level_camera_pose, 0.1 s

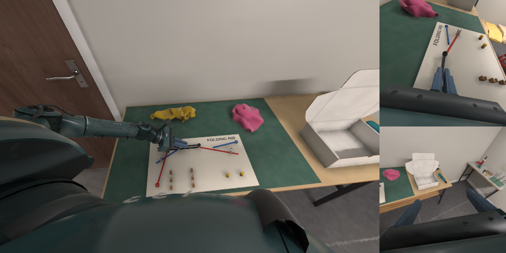R 602 66 -146, 46 48 75, 87 -43 -25, 110. L -25 592 412, 81 57 8, 10 0 -99, 5. Base. Head 24 48. Camera 634, 0 75 67, 100 0 0
R651517213546548575587457475110 L494648353581557508510500401005 B500500500 E500500

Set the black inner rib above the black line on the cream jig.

L494648353581558508510500401018
